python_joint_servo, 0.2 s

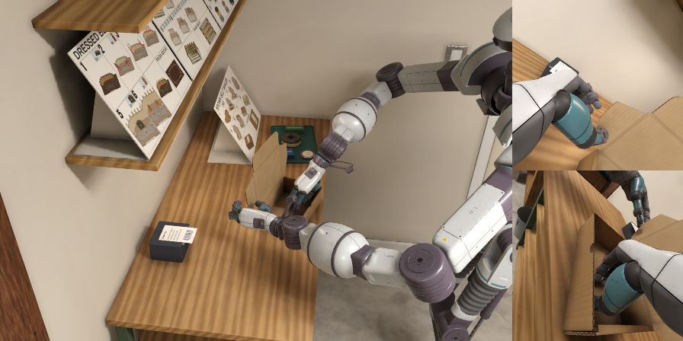R joints 60 52 -79 110 34 -43 20, 628 -149 865, 22 -13 -97, 68 73 6, 30, tips 21 33 153, 29 83 154, 6 84 155. L joints 63 39 -80 84 -25 -6 170, 810 19 981, 20 -93 -31, -98 -21 0, 44, tips 21 -26 153, 30 -90 154, 6 -90 154. Torso joints 562. Base. Camera 699 1495 2149, 5 -82 -57, -100 -5 0
right.servo_j([1.042, 0.913, -1.385, 1.914, 0.594, -0.754, 0.352])
right.gripper.move(0.030)
right.move_thumb(0.021, 0.033, 0.153)
right.move_index(0.029, 0.083, 0.154)
right.move_middle(0.006, 0.084, 0.155)
left.servo_j([1.107, 0.687, -1.390, 1.472, -0.440, -0.104, 2.966])
left.gripper.move(0.044)
left.move_thumb(0.021, -0.026, 0.153)
left.move_index(0.030, -0.090, 0.154)
left.move_middle(0.006, -0.090, 0.154)
torso.move(0.562)
base.move(0.000, 0.000, 0.000)

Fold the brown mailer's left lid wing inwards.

right.servo_j([1.025, 0.913, -1.383, 1.900, 0.575, -0.723, 0.358])
right.gripper.move(0.032)
right.move_thumb(0.026, 0.032, 0.154)
left.servo_j([1.113, 0.677, -1.406, 1.500, -0.410, -0.136, 2.936])
left.move_thumb(0.022, -0.025, 0.153)
left.move_middle(0.005, -0.090, 0.154)
